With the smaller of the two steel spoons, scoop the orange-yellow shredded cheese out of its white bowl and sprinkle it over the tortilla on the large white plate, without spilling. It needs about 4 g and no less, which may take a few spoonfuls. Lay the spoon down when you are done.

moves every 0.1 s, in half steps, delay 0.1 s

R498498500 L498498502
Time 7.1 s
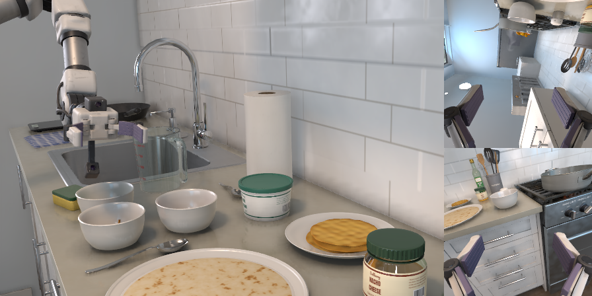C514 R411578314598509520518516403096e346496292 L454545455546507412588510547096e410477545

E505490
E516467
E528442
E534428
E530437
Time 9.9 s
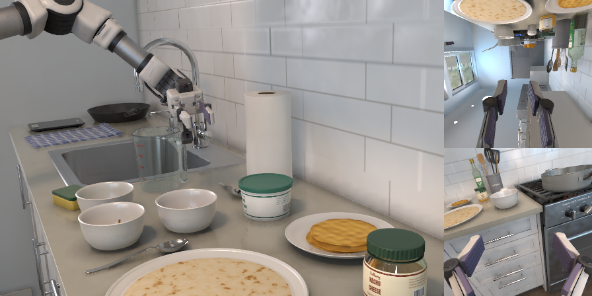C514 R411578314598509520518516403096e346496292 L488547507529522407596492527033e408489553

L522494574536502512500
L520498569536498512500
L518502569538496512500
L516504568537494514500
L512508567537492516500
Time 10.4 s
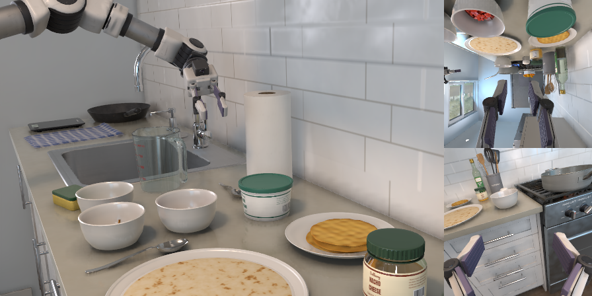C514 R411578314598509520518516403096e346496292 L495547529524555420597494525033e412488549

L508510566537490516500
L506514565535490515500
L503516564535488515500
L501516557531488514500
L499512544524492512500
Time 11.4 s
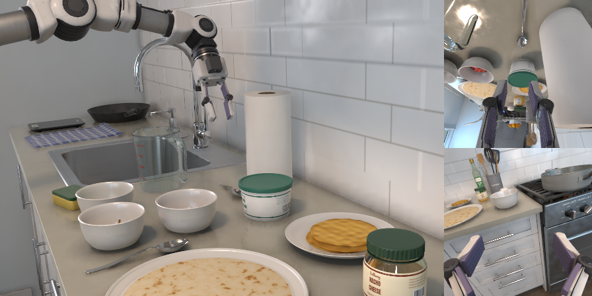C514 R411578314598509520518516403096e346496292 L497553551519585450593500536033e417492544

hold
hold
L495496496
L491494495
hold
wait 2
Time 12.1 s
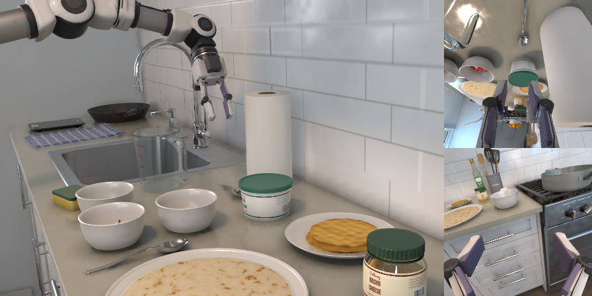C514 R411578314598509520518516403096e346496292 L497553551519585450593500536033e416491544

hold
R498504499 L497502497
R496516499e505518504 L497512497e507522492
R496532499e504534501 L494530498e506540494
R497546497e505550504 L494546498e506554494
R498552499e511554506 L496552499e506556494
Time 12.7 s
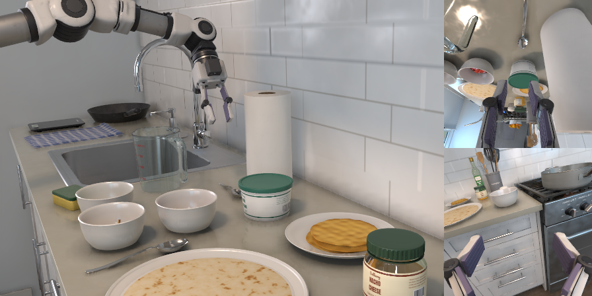C514 R411582314598509520518516403096e346502292 L497557551519585450593500535033e416497544

R498552499e511552506 L496550499e506554494
R498548499e509550505 L494546498e506552496
R496544499e505548504 L494542498e506550496
R496542499e504546501 L494540498e506548494
R496536499e500540500 L495534496e504546495
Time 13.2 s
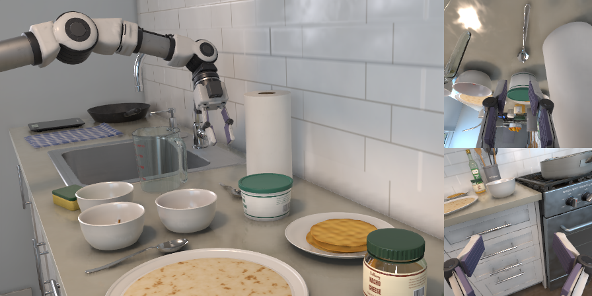C514 R411595314598509520518516403096e347514293 L497570551519585450593500536033e417509544

R498522499e494528498 L497520497e504536495
hold
hold
L494496498
hold
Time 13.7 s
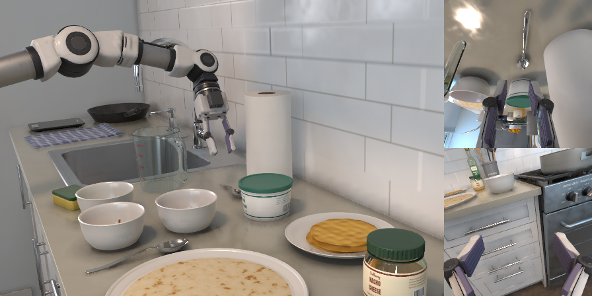C514 R411599314598509519518516403096e346517292 L497574551519585450593500536033e416513544

hold
L501510496504500501495
L506524496510500503489
L508546496513500506500
L508564494515500507500
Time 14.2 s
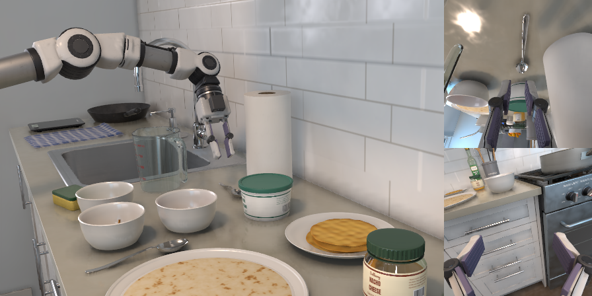C514 R411599314598509519518516403096e346517292 L498579550517587454593500535022e419516541

L506572496511500504500
L501566496
L498550499503500499500
L496534501
L496516499
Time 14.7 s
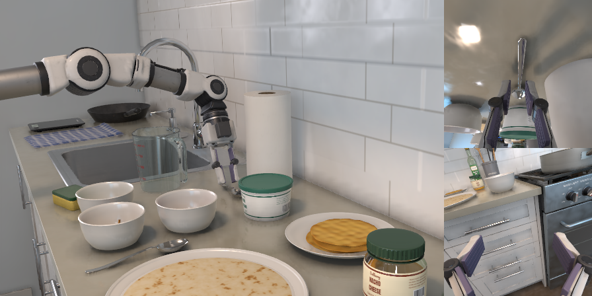C514 R411599314598509519518516403096e346517292 L500594550515590459594500535022e423525538

L496504499500500500500
hold
L494496498
hold
hold
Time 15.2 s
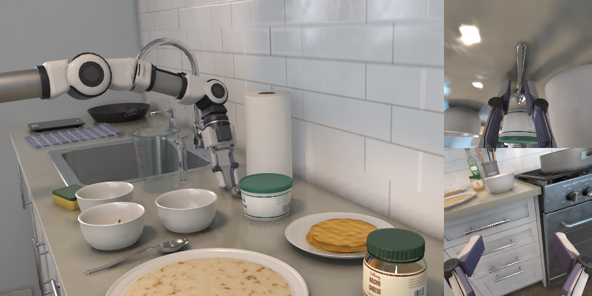C514 R411599314598509520518516403096e346517292 L500595550515590459594500535022e423526538

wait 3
L497500497
L497502497
L496504499
L494504498
L494504498
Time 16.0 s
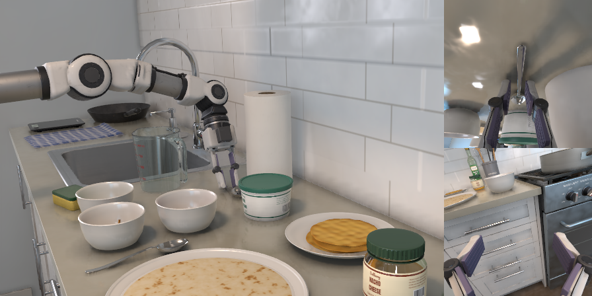C514 R411599314598509520518516403096e346517292 L500596550515590459594500535022e423527537

L494502498
L496502499
L496496499
hold
hold
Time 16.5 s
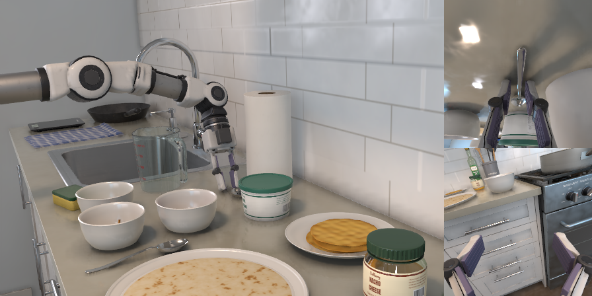C514 R411599314598509520518516403096e346517292 L500596550515590459594500535022e423528537

L495498496
hold
hold
L496496499500500500478
hold
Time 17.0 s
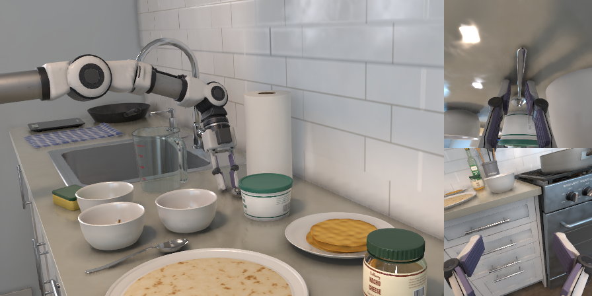C514 R411599314598509520518516403096e346517292 L500596550515590459594500535022e423527537

hold
hold
hold
hold
L494482498
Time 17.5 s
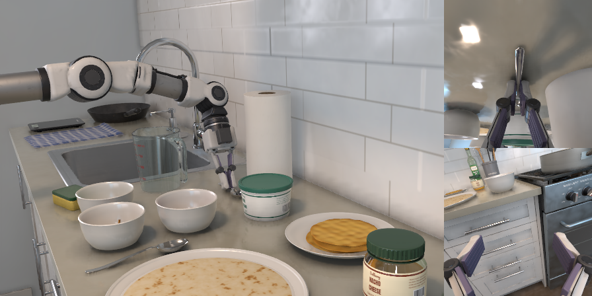C514 R411599314598509520518516403096e346517292 L500596550515590459594500535005e423528537

L495462496
L494432494
L492410487498502499500
L485410455491504501500
L476426423484508503500
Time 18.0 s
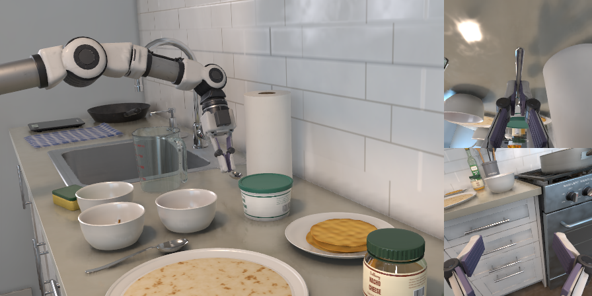C514 R411599314598509520518516403096e346517292 L499581547515589457594501534005e420515539

L467440401486514506500
L460448397490516505500
L451454396496520505500
L446458399501522504500
L440464405506524502500
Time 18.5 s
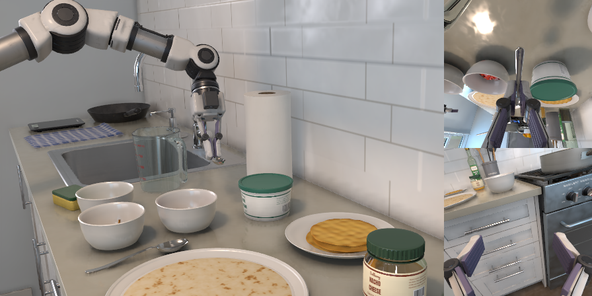C514 R411599314598509520518516403096e346517292 L490569523505587451598506521005e412496541

L435468408510526501500
L428474410513528500500
L422478414515530499500
L418482421518530495500
L416486427521530494500
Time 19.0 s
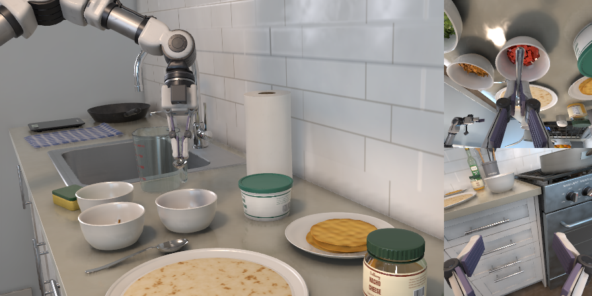C514 R411599314598509520518516403096e346517292 L473563501497592462600502498005e404480538

L413490437521530494500
L413494445523532495500
L416498454523532495500
L420504462523530495500
L435506473516522497500
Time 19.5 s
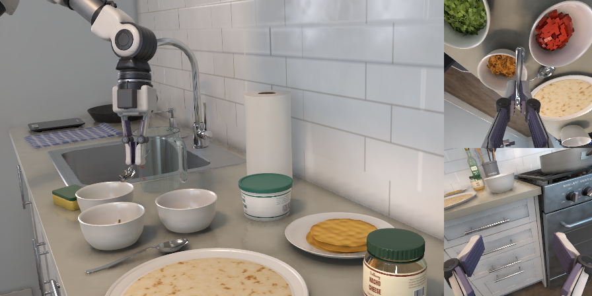C514 R411599314598509520518516403096e346517292 L453562488496598482596499472005e396467530

L455506483511516497500
L477502495
hold
hold
L497500501
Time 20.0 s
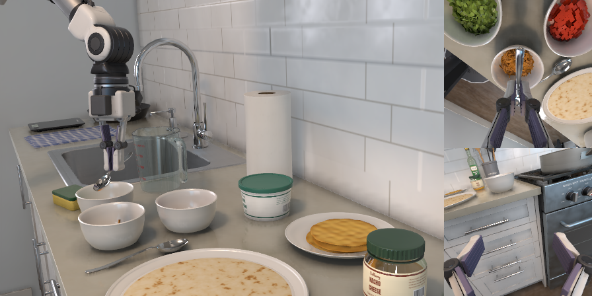C514 R411599314598509520518516403096e346517292 L447563486496599487594499465005e394463527

hold
L499498504506500500500
L501498509516500497500
L504500514525498493500
L505500518535498490500
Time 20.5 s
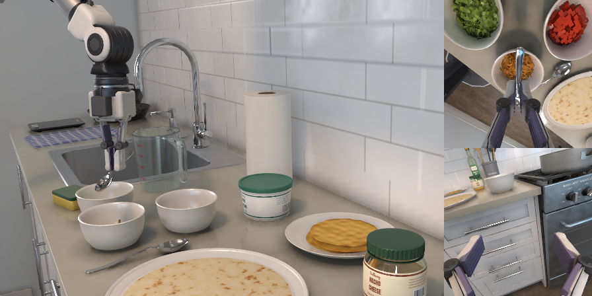C514 R411599314598509519518516403096e346517292 L447563487498600496594501466005e395461522

L504498520539498489500
L502498520540500488500
L502498520538500487500
L503498518538500485500
L501498517538502485500
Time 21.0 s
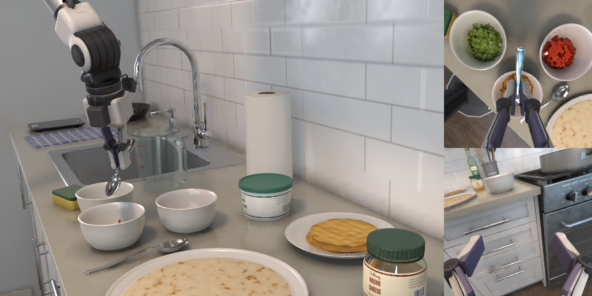C514 R411599314598509519518516403096e346517292 L449563491507597525594502467005e395457509

L501498515539504483500
L499514510530504486500
L498544506518502491500
L499564504
L499562504
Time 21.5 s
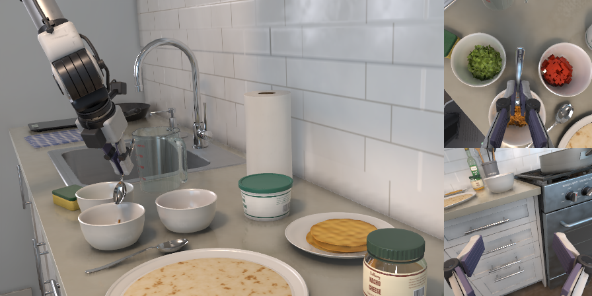C514 R411599314598509519518516403096e346517292 L449570493517586548594500466005e401459490

L497552501
L495542496
L493532489
L491524482496502501500
L490518478491500503500
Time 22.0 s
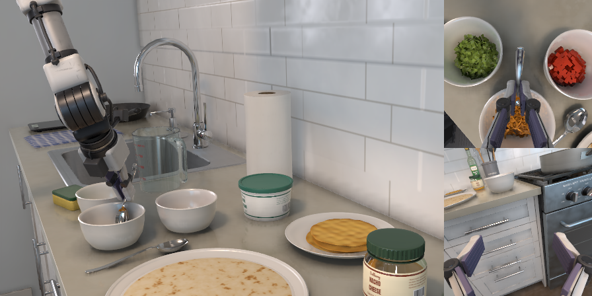C514 R411599314598509519518516403096e346517292 L449581491517586547594500465005e407464485

L489514475481500507500
L490510480476500509500
L492508487474500509500
L492510491472500510500
L494510492472500510500
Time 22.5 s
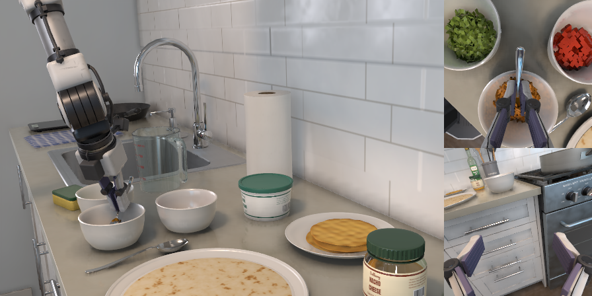C514 R411599314598509520518516403096e346517292 L447584486511594531594500465005e407464492

L496510492472500510500
L495508490474500509500
L495504490472500510500
L494498492472500510500
L496494494472500510500
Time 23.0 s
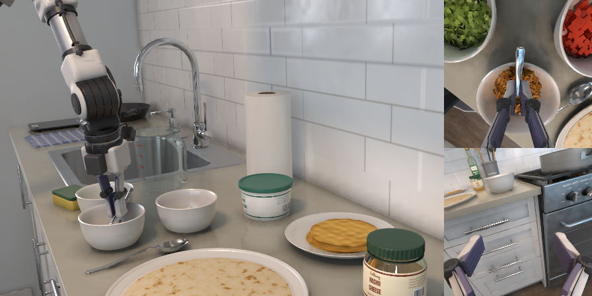C514 R411599314598509520518516403096e346517292 L446585484503600508594500465005e407467507

L496490499474500510500
L497490501474500510500
L499490504474500510500
L499492504474500509500
L498490506474500509500
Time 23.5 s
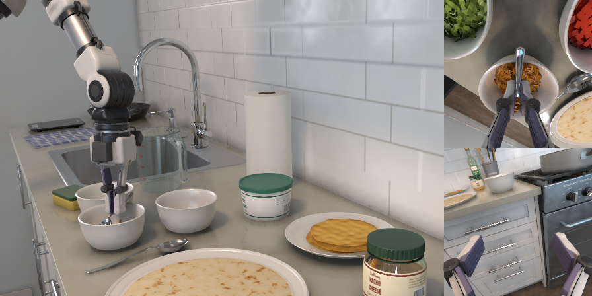C514 R411599314598509520518516403096e346517292 L446583484494599485594500465005e405472524

L498492508472500510500
L501494511472500510500
L502496513474500510500
L503492516476500509500
L503484516479500508500
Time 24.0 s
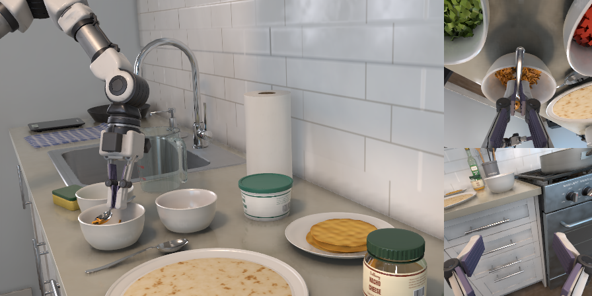C514 R411599314598509520518516403096e346517292 L447582486486592463594500465005e403481540

L503472516481500507500
L502466513481500507500
L501468511479500508500
L499476508478500510500
L500484506478500510500
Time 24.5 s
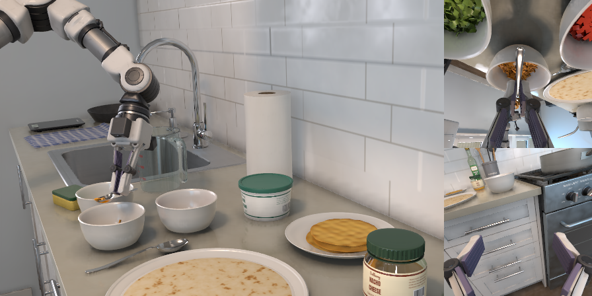C514 R411599314598509520518516403096e346517292 L448575489481583447594500465005e399488550

L499490504483500507500
hold
hold
hold
hold
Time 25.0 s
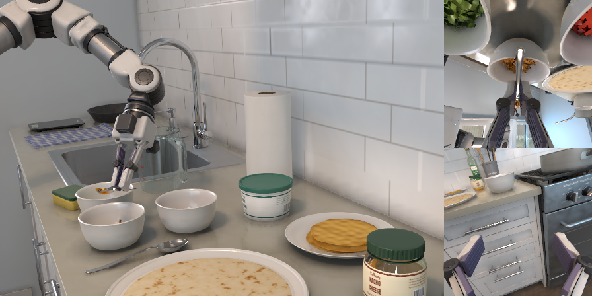C514 R411599314598509520518516403096e346517292 L448574490478578441594500465005e399490551

hold
L497498503
hold
hold
hold
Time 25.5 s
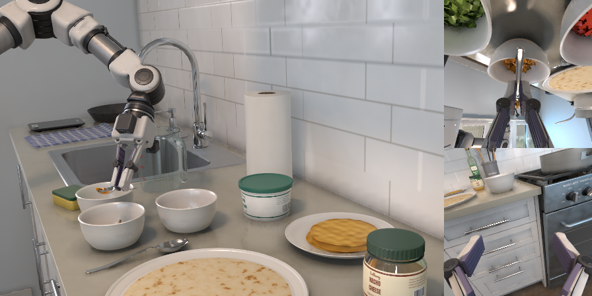C514 R411599314598509520518516403096e346517292 L448574490478578441594500465005e399490552

L507498490500496500500
L520498477500490500500
L538498460501484498500
L550496449501478498500
L557496440501474498500
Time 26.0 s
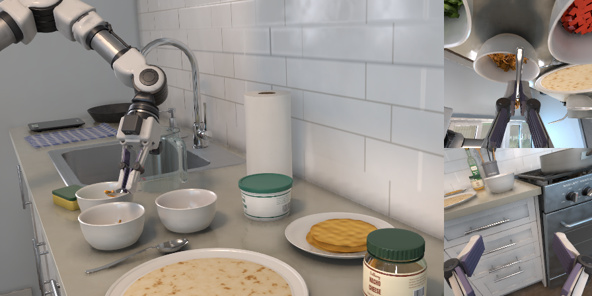C514 R411599314598509519518516403096e346517292 L455574483483578440596501474005e405485542

L561496435501472498500
L564496432501472498500
L564498430501470498500
L566506431499468497500
L564516432499468497500
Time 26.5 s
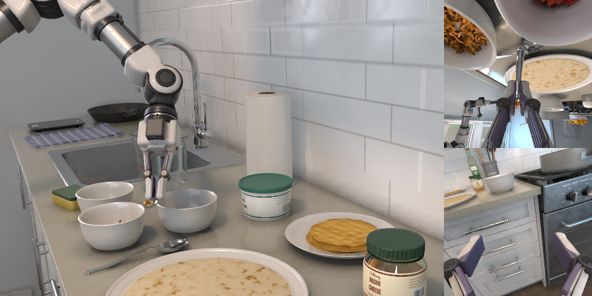C514 R411599314598509519518516403096e346517292 L471575466497580439600501497005e415480519

L561528435499470497500
L557536439501474496500
L552538443506482496500
L545532451510494495500
L536518465519506493500
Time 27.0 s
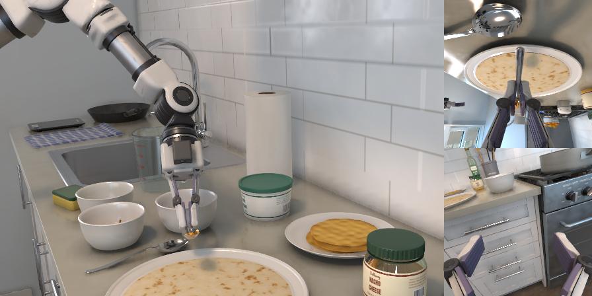C514 R411599314598509519518516403096e346517292 L485583451508582443599499513005e423485498

L528504479526514491500
L521492488533518489500
L518490489533520488500
L519490487532520485500
L518492485532520485500
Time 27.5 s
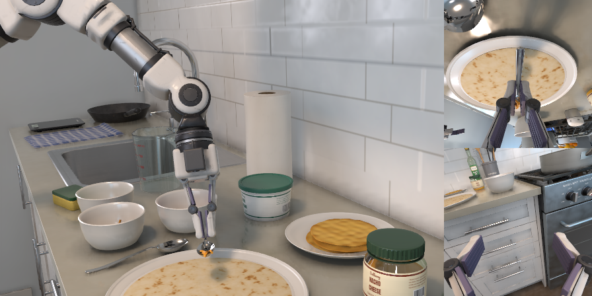C514 R411599314598509519518516403096e346517292 L491583447509593464599489497005e424485483

L516490482532520485500
L517488480530520484500
L516486478529520482500
L514486477529520480500
L514486477529520480500
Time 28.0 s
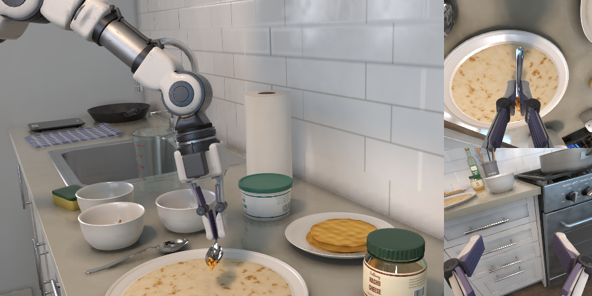C514 R411599314598509519518516403096e346517292 L495581441519597487595479476005e421485469

L512488476528520479500
L510490476526520479500
L510490476526518477500
L508488475527518475500
L506488475525520474500
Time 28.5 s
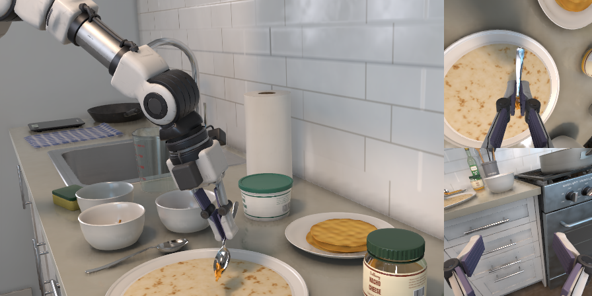C514 R411599314598509519518516403096e346517292 L498578435536593505584470455005e417484457

L504488474523520474500
L504490474523520474500
L504492476522518471500
L502492475520520471500
L500492475520520471500
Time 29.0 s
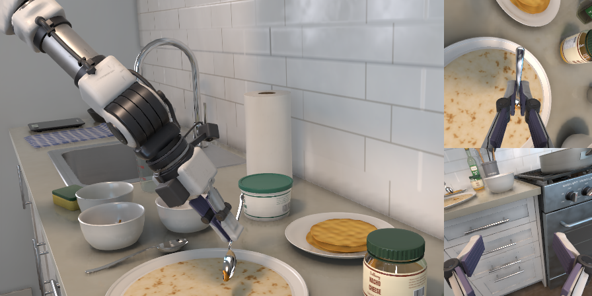C514 R411599314598509520518516403096e346517292 L500576428558580514567463435005e410484446

L499492477517518472500
L498494479515516473500
L499496485511514478500
L498498493506510487500
L498498499502504494500
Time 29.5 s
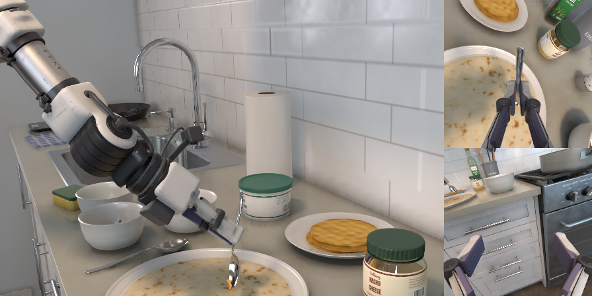C514 R411599314598509520518516403096e346517292 L500575423574566514550460423005e406485439

hold
hold
hold
hold
L500500506
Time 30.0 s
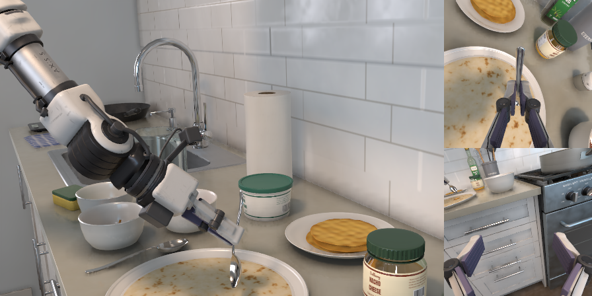C514 R411599314598509520518516403096e346517292 L500575422574565514550460423005e406485439

hold
hold
hold
hold
L496484511501498498500
L495468523503494497500
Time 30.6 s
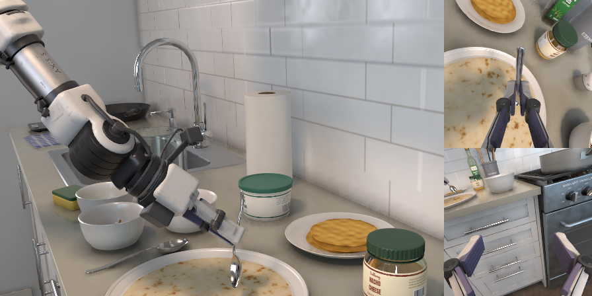C514 R411599314598509520518516403096e346517292 L500575423574565514550460423005e407485439

L488452551509484497500
L480446576516474497500
L470452595520468502500
L464462600521466507500
L459472600520464511500
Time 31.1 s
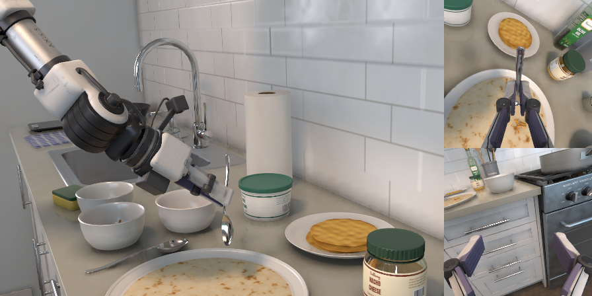C514 R411599314598509520518516403096e346517292 L495563441570562536564469430005e402476443

L456478599519464512500
L451484595516464516500
L448488590515464519500
L445492585512464523500
L443494580509464524500
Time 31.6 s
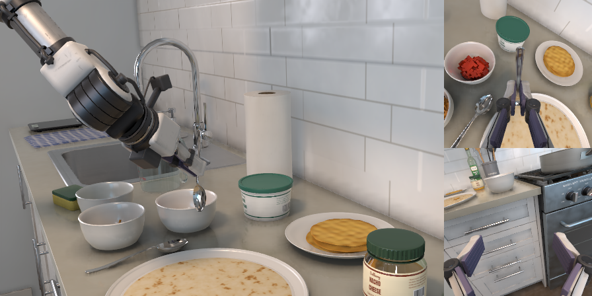C514 R411599314598509520518516403096e346517292 L483560463547564561585487449005e403472451

L440496575507466525500
L439500571506468527500
L439502565504470528500
L439504560501470530500
L437508553498470531500
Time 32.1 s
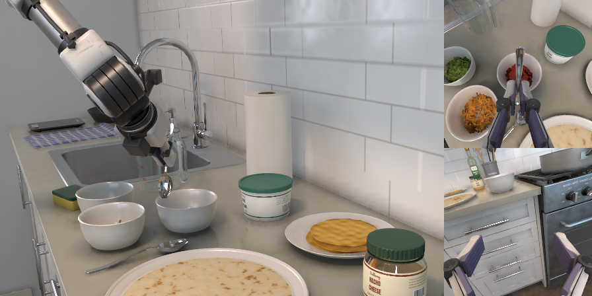C514 R411599314598509520518516403096e346517292 L469560479515568571596509472005e406469461

L436510549498472533500
L435514544497474535500
L439518539495476534500
L450538530495482528500
L467556519496488520500
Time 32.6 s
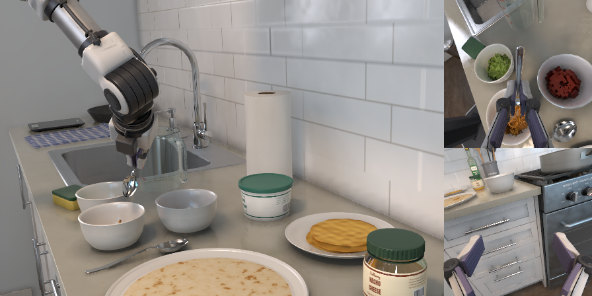C514 R411599314598509520518516403096e346517292 L455564489482570569594534491005e411471471

L482566509
L492562504
L496552501
L492540498
L490532493
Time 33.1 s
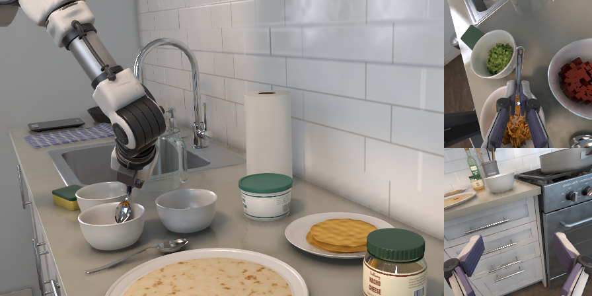C514 R411599314598509520518516403096e346517292 L453578490477569568592538493005e418479470

L489526488498500499500
L494516479494500500500
L498508474488500498500
L502502475482500498500
L500502479475498498500
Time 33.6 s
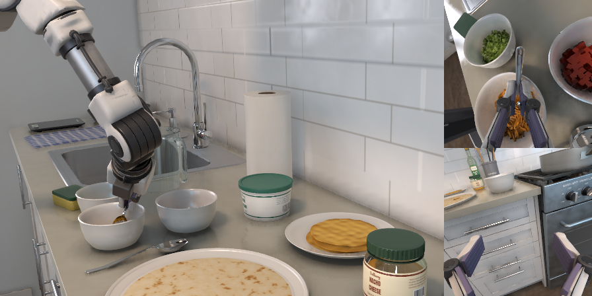C514 R411599314598509520518516403096e346517292 L452582484478574564593537490005e418480467

L500504487472498497500
L500504494472500497500
L500504500472500497500
L500504500472500497500
L497504501472500497500
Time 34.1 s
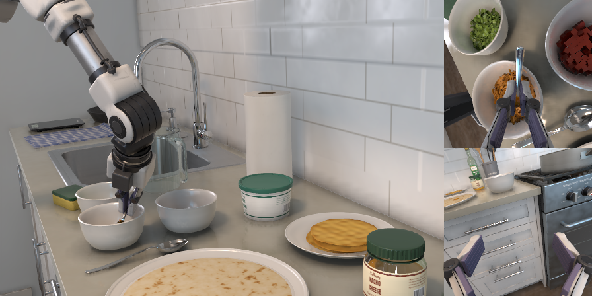C514 R411599314598509520518516403096e346517292 L452584482479587544593532482005e416475476

L497504501472500497500
L497502503472500497500
L499500504472500497500
L499498504470500497500
L499498504472500497500
